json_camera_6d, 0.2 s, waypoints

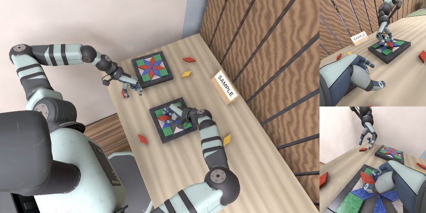R 28 50 899, -55 50 66, -36 -86 35, 14, tips 13 21 104, 13 56 105, 6 38 52, -8 36 46. L -122 -56 922, 12 80 59, -98 18 -5, 31, tips 13 -9 104, 12 -69 105, 5 -37 62, -8 -34 55. Base. Camera 906, 0 -37 -93
{"right": {"position": [0.028, 0.050, 0.899], "rotation": [-0.749, 0.049, -0.660, -0.363, -0.864, 0.349], "gripper": 0.014, "thumb": [0.013, 0.021, 0.104], "index": [0.013, 0.056, 0.105], "middle": [0.006, 0.038, 0.052], "ring": [-0.008, 0.036, 0.046]}, "left": {"position": [-0.122, -0.056, 0.922], "rotation": [0.146, 0.577, -0.804, -0.982, 0.180, -0.049], "gripper": 0.031, "thumb": [0.013, -0.009, 0.104], "index": [0.012, -0.069, 0.105], "middle": [0.005, -0.037, 0.062], "ring": [-0.008, -0.034, 0.055]}, "base": [0.000, 0.000, 0.000]}

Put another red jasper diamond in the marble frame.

{"right": {"position": [0.027, 0.046, 0.901], "rotation": [-0.753, 0.045, -0.657, -0.356, -0.867, 0.348], "gripper": 0.000, "thumb": [0.015, 0.032, 0.101], "index": [0.015, 0.044, 0.102], "middle": [0.006, 0.038, 0.052], "ring": [-0.008, 0.036, 0.047]}, "left": {"position": [-0.163, -0.085, 0.934], "rotation": [0.259, 0.513, -0.819, -0.948, 0.299, -0.112], "gripper": 0.031, "thumb": [0.013, -0.010, 0.104], "index": [0.012, -0.070, 0.105], "middle": [0.005, -0.037, 0.062], "ring": [-0.008, -0.034, 0.055]}, "base": [0.000, 0.000, 0.000]}
